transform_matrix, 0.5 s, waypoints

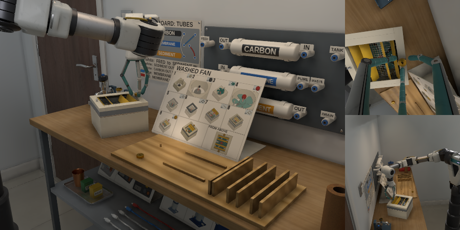R 605 -239 142, 0 0 -100, 18 -98 0, 39, tips 0 -26 199, 23 13 199, -22 13 199. Base. Camera -600 -951 513, 86 39 -32, 41 -91 -1
matrix: 0.983 0.185 0.005 0.605 0.185 -0.983 -0.004 -0.239 0.004 0.005 -1.000 0.142; gripper: 0.039; thumb: 0.000 -0.026 0.199; index: 0.023 0.013 0.199; middle: -0.022 0.013 0.199
base: 0.000 0.000 0.000

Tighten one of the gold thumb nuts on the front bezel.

matrix: 0.147 0.989 0.001 0.605 0.989 -0.147 -0.001 -0.239 -0.001 0.002 -1.000 0.142
